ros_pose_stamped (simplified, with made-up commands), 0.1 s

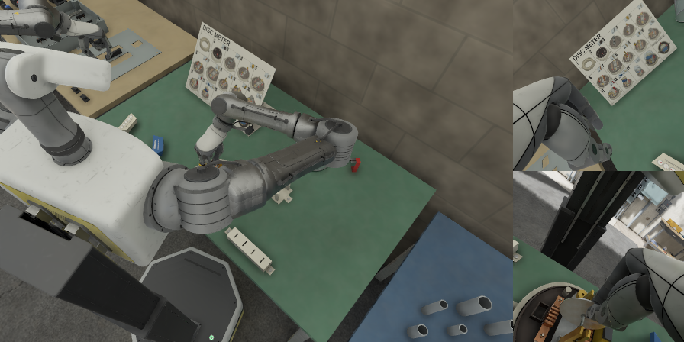R 372 -54 138, -7 4 -100, -91 41 8, 0, tips 17 42 134, 18 55 135, 7 49 68, -12 46 60. L 526 440 314, 0 0 -100, -87 50 0, 12, tips 15 -31 134, 16 -71 135, 7 -47 80, -11 -43 71. Base. Camera -122 -430 1044, 49 21 -84, 40 -92 1
right_pose: {position: {x: 0.3716, y: -0.0537, z: 0.1382}, orientation: {x: 0.542, y: -0.839, z: -0.036, w: 0.017}}
right_gripper: {position: 0.0000}
right_thumb: {thumb_x: 0.0171, thumb_y: 0.0422, thumb_z: 0.1344}
right_index: {index_x: 0.0181, index_y: 0.0548, index_z: 0.1354}
right_middle: {middle_x: 0.0069, middle_y: 0.0490, middle_z: 0.0680}
right_ring: {ring_x: -0.0116, ring_y: 0.0464, ring_z: 0.0599}
left_pose: {position: {x: 0.5257, y: 0.4402, z: 0.3142}, orientation: {x: 0.500, y: -0.866, z: 0.000, w: 0.000}}
left_gripper: {position: 0.0118}
left_thumb: {thumb_x: 0.0154, thumb_y: -0.0310, thumb_z: 0.1340}
left_index: {index_x: 0.0164, index_y: -0.0712, index_z: 0.1355}
left_middle: {middle_x: 0.0066, middle_y: -0.0469, middle_z: 0.0798}
left_ring: {ring_x: -0.0107, ring_y: -0.0432, ring_z: 0.0708}
base: {forward: 0.0000, left: 0.0000, turn_left: 0.000}

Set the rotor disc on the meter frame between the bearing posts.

right_pose: {position: {x: 0.3718, y: -0.0543, z: 0.1338}, orientation: {x: 0.542, y: -0.839, z: -0.035, w: 0.016}}
right_thumb: {thumb_x: 0.0195, thumb_y: 0.0552, thumb_z: 0.1299}
right_index: {index_x: 0.0192, index_y: 0.0477, index_z: 0.1330}
right_middle: {middle_x: 0.0069, middle_y: 0.0482, middle_z: 0.0686}
right_ring: {ring_x: -0.0111, ring_y: 0.0460, ring_z: 0.0602}
left_pose: {position: {x: 0.5257, y: 0.4404, z: 0.3141}, orientation: {x: 0.500, y: -0.866, z: 0.000, w: 0.000}}
left_thumb: {thumb_x: 0.0151, thumb_y: -0.0315, thumb_z: 0.1339}
left_index: {index_x: 0.0162, index_y: -0.0707, index_z: 0.1354}
left_middle: {middle_x: 0.0065, middle_y: -0.0470, middle_z: 0.0800}
left_ring: {ring_x: -0.0107, ring_y: -0.0431, ring_z: 0.0708}
base: {forward: 0.0002, left: 0.0001, turn_left: 0.000}
